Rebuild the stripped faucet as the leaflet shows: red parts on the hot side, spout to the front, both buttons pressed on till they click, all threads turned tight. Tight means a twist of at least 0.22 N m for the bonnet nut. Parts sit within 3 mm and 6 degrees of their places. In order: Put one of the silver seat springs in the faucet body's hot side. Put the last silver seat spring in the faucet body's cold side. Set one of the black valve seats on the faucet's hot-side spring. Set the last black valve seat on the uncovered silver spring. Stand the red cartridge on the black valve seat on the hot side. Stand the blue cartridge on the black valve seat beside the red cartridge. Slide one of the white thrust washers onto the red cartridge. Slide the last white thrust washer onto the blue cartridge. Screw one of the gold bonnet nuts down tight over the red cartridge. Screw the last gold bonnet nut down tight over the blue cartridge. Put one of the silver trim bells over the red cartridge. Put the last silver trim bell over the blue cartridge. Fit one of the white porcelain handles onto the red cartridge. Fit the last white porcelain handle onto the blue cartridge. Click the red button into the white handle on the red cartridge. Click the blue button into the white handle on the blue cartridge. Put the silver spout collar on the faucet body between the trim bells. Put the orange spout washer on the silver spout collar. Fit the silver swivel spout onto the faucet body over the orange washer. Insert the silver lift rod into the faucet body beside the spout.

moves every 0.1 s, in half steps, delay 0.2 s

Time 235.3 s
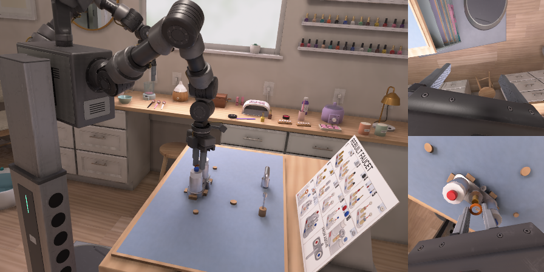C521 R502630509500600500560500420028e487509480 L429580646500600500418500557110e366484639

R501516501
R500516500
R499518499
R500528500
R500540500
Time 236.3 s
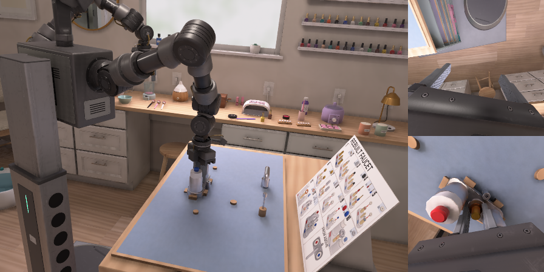C521 R503642510500600500560500420028e493520480 L430580646500600500418500557110e366484639

hold
R501502501500500500510
R500502500500500500508
hold
hold
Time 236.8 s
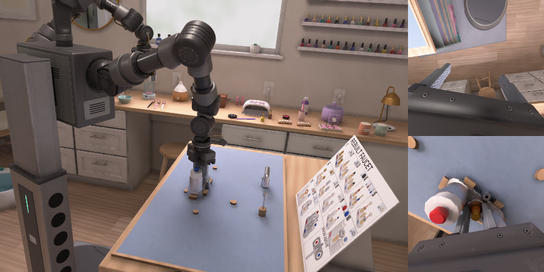C521 R503642510500600500560500420028e493520480 L429580646500600500418500557110e366484639

R500500500
R500484500
R500462500
R500446500
R504434501500498500500
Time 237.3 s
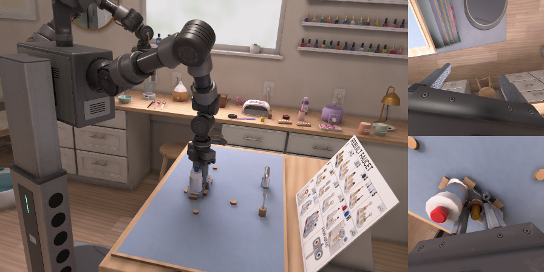C521 R503640510500600500560500420036e491516480 L430580646500600500418500557110e366484639

R521428503500488500500
R545428504500480500500
R572446504500472500500
R592468506500468500500
R599488508500466500500e530502536
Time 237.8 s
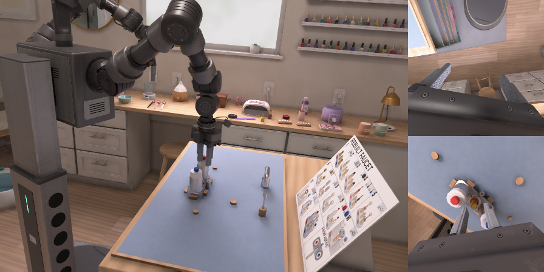C521 R510621510500600500568500427036e483503483 L429580646500600500418500557110e366484639

R601498509500466500500
R601500509500466500500
R601498509500468500500
R602498507500468500500
R599500508500468497500
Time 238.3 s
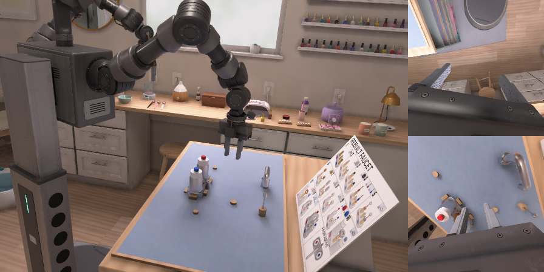C521 R537618512499600500588501452036e495508493 L430580646500600500418500557110e366484639

R597502508500468497500
R589504507501470499500
R562514503500482500500
R535520503499492499500
R513516501500498497500
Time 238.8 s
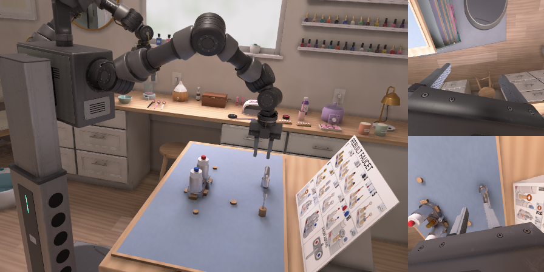C521 R563618514499600500598501479036e506517507 L430580646500600500418500557110e366484639

R503506500
hold
hold
hold
hold
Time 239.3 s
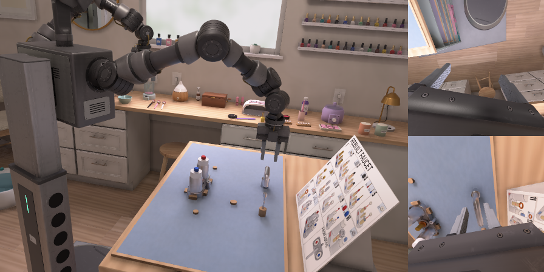C521 R566620514500600500598500480036e507519508 L429579646500600500418500557110e366484639

R500520500503504500500
R500540500506506500500
R501554499504504498500
R501556499
R501544501
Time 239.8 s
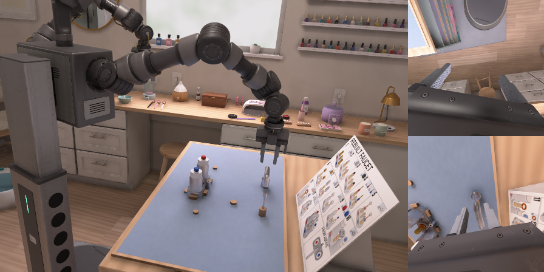C521 R566625514500600503597500478036e509524506 L429580646500600500417500557110e366484639

R500526503
R497514503
R497510500
R500506500
hold
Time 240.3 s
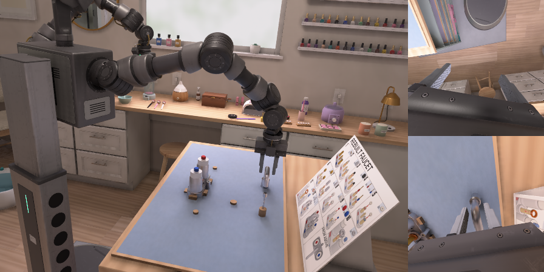C521 R566633514501600503597500478036e510528506 L430580646500600500418500557110e366484639

hold
R499502501500500500471
hold
hold
hold
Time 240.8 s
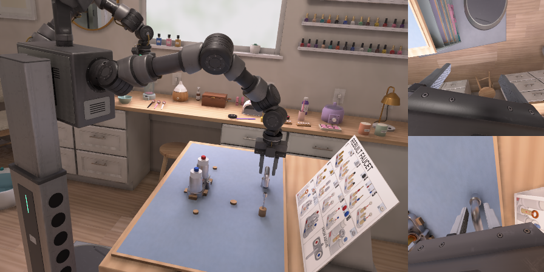C521 R566634514501600503597500478036e510529506 L430580646500600500418500557110e366484639

hold
hold
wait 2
R500480500
R501458499
R499440499
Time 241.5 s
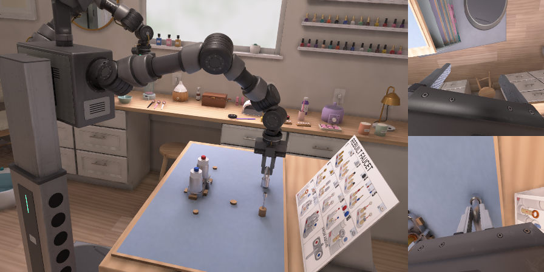C521 R566634514501600503597500478018e510527505 L430580646500600500417500557110e366484639

R491434497500504500500
R462442497500524500500
R432456497499546501500
R412474495499560501500
R403484492500568503500
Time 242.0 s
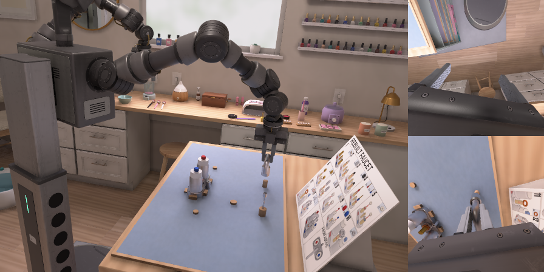C521 R561619514501600503594500466018e502515499 L430580646500600500417500557110e366484639

R402490494500572503500
R405492494499570504500
R405494494499570504500
R403494492499572501500
R402494491497572503500
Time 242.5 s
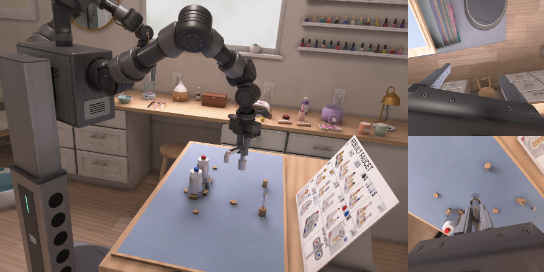C521 R535614512501600502556501417018e488509483 L430580646500600500418500557110e366484639

R403494492499570504500e450470475
R405496494499570504500e450468481
R409500495499564501500
R432510497499544501500
R459518497500522503500
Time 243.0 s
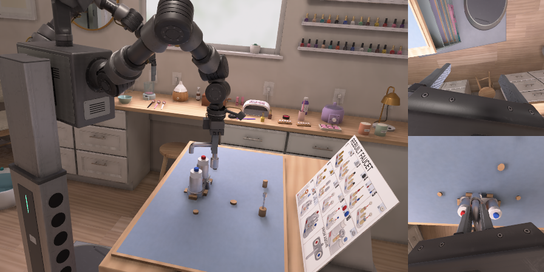C521 R508613510501600500487500401018e476503475 L429580646500600500418500557110e366484639

R483516498
hold
hold
hold
hold
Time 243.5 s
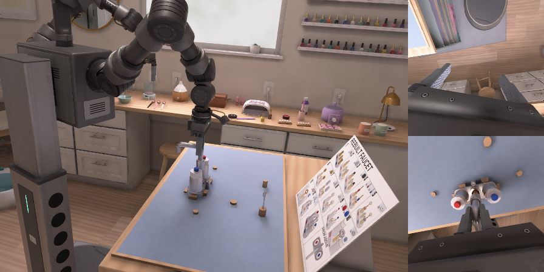C521 R502616510500600500478500403018e475504474 L430580646500600500418500557110e366484639

hold
hold
R497500500
R497500500
hold
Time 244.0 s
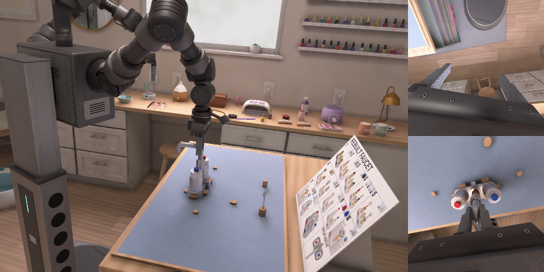C521 R502615510500600500478500403018e475504474 L430580646500600500418500557110e366484639

hold
R500508500500502500500
R500516500
R500518500500502500500
R500514500
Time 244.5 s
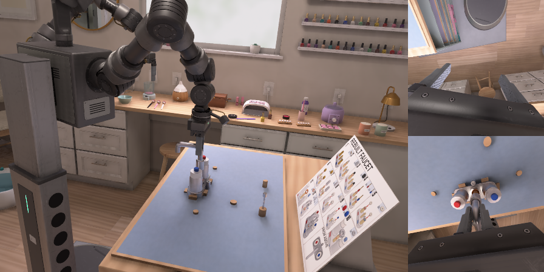C521 R502616510500600500477500403018e476505473 L429580646500600500418500557110e366484639

R500514500
R500516500
R499526501
R500536500
R500532500
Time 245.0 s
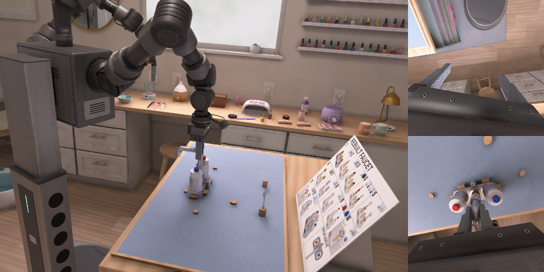C521 R502621510500600500476500403018e479508473 L429580646500600500417500557110e366484639

R500522500
R499510499
hold
hold
hold
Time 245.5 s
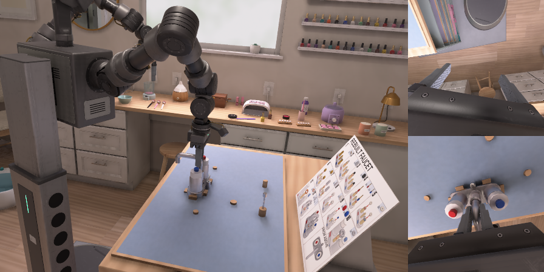C521 R502626510500600500476500403018e482512473 L429580646500600500418500557110e366484639

hold
R500502500
R500504500500500500511
hold
hold
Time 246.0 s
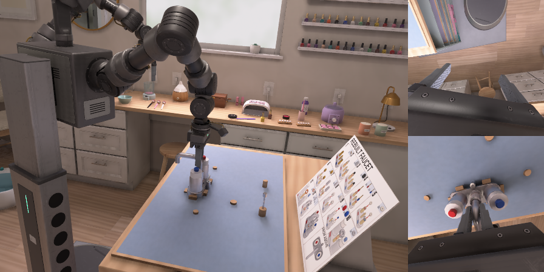C521 R502626510500600500476500403018e482512473 L429580646500600500418500557110e366484639

hold
R500490500
R500470500
R500450500
R500434497
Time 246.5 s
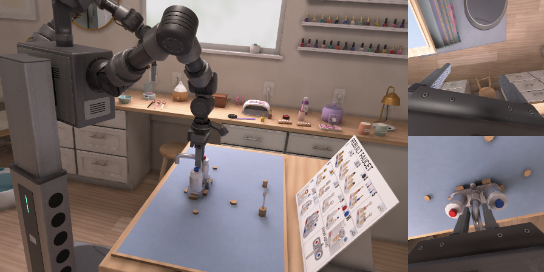C521 R502623510500600500476500403029e480510473 L430580646500600500418500557110e366484639

R518432487500498500500
R544442467500494500500
R565466451500492500500
R578496442500492500500
R584520439500492500500
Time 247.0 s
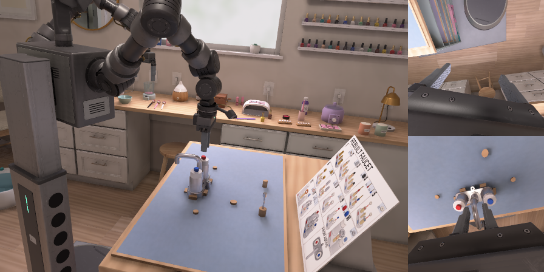C521 R510607503500600500480500402029e471500473 L429580646500600500417500557110e366484639

R585528437500492500500
R583528437500492500500
R581528439499492499500
R580528440499492499500
R583528437499492499500
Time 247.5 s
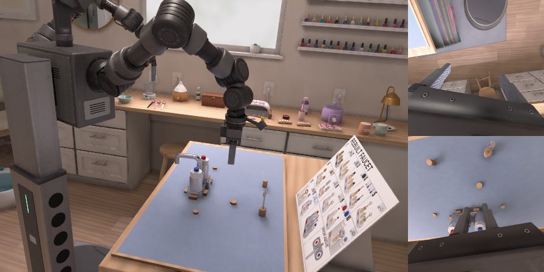C521 R533613487499600501487501401029e481509475 L430580646500600500418500557110e366484639

R581530439499492499500
R577532443499492499500
R562534454499494499500
R540534469
R519528485
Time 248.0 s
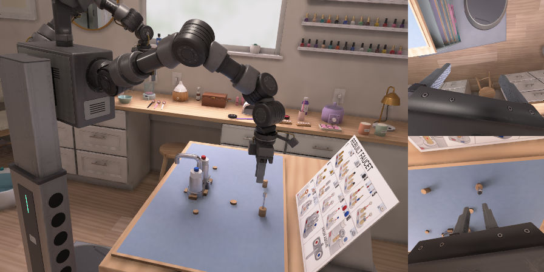C521 R553620471499600501495501400029e495522480 L430580646500600500418500557110e366484639

hold
hold
hold
hold
R500516500
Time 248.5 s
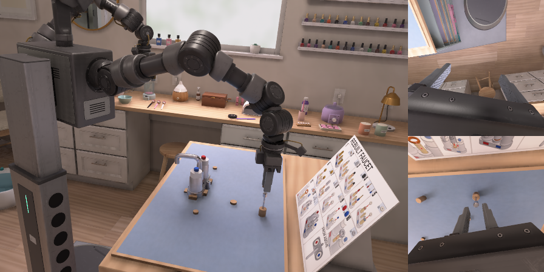C521 R555624470500600500495500400029e497526481 L429580646500600500418500557110e366484639

R499530499
R499538499
R500536500
R500524500
R497514500
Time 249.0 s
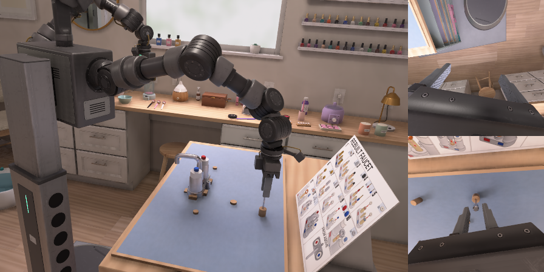C521 R555630469500600500495500400029e498530480 L430580646500600500418500557110e366484639

R497508500
hold
R500504500
R500502500500500500471
hold
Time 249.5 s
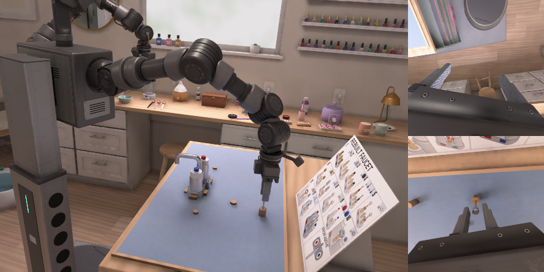C521 R555632469500600500495500400029e499532480 L429580646500600500418500557110e366484639

hold
R499502501
hold
hold
R500480500
R500458500
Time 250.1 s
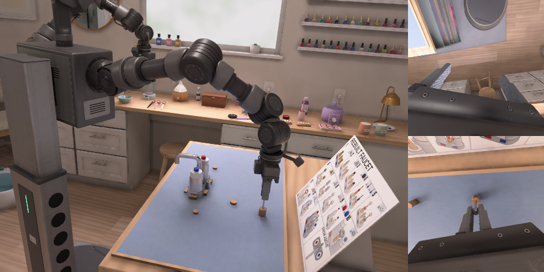C521 R555632470500600500495500400013e499532480 L429580646500600500418500557110e366484639

R497442500
R492438506
R467448527
R441466549
R425484564
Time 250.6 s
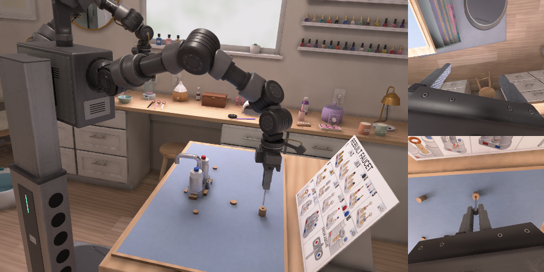C521 R554620471500600500495500400013e494520480 L430580646500600500417500557110e366484639

R418496568
R416504570
R416506570
R420506568
R419508570
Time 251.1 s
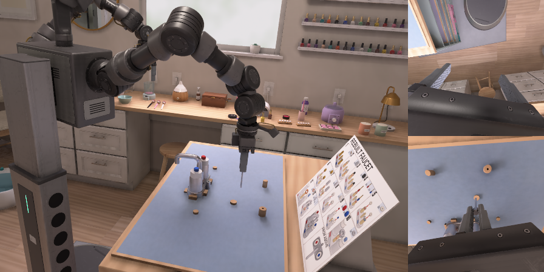C521 R533617488500600500495500400013e482510475 L429580646500600500417500556110e366484639

R422510567
R426512562
R447518546
R470524527
R486520512
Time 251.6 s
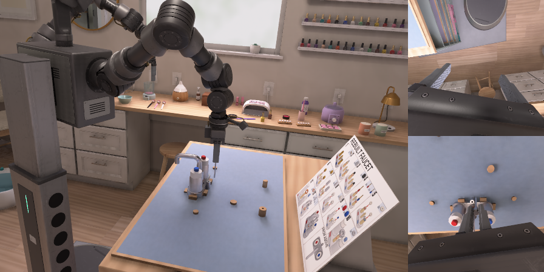C521 R513619505500600500495500400013e480508474 L429580646500600500418500557110e366484639

hold
hold
hold
R504508498
R510516498
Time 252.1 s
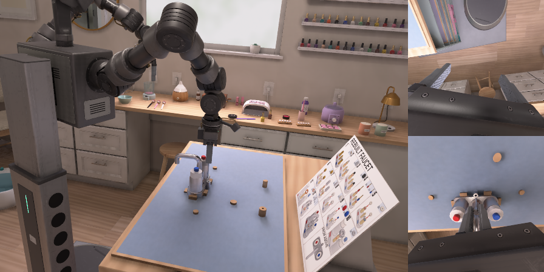C521 R510622508500600500495500400013e481510474 L430580646500600500418500557110e366484639

R507518498
R503516500
R500512500
R500510500
R500508500
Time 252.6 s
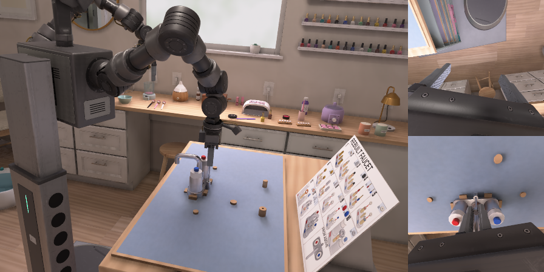C521 R512625507500600500495500400013e483512474 L430580646500600500418500557110e366484639

hold
hold
hold
R499518499
R497532500
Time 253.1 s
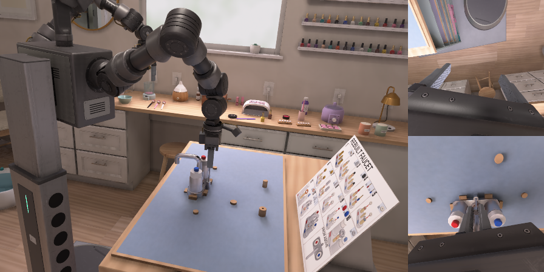C521 R512626507500600500495500400013e484513474 L430580646500600500418500557110e366484639

R500532500
R500520500
R500510500
hold
hold
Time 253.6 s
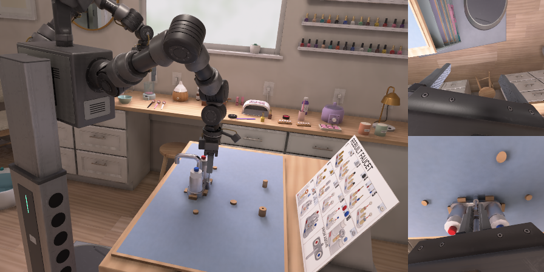C521 R512631507500600500495500400013e487517474 L430580646500600500418500557110e366484639

hold
R500504500500498500511
hold
hold
hold
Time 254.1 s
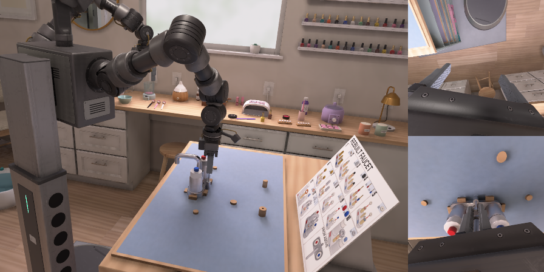C521 R512631507500600500495500400013e487517474 L429580646500600500418500557110e366484639

R500500500
R500486500
R500468500
R500448500
R501432499
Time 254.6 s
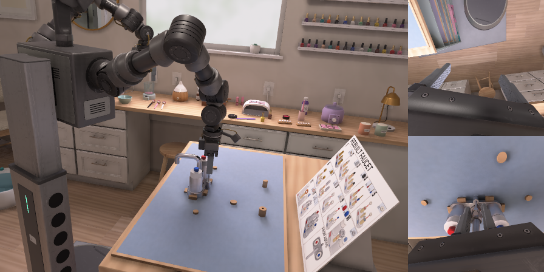C521 R512629507500600500496500400024e485515474 L430580646500600500418500557110e366484639

R511420497
R523420496
R531428493
R538438491
R531456493
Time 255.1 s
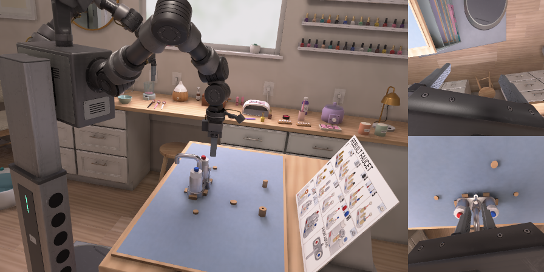C521 R515610507500600500496500400024e476502476 L429580646500600500417500557110e366484639

R523472496
R511488497
hold
hold
R500502500
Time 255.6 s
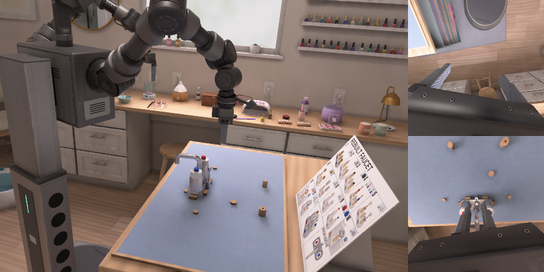C521 R521600505500600500496500400024e474499478 L430580646500600500418500557110e366484639

hold
hold
hold
hold
hold
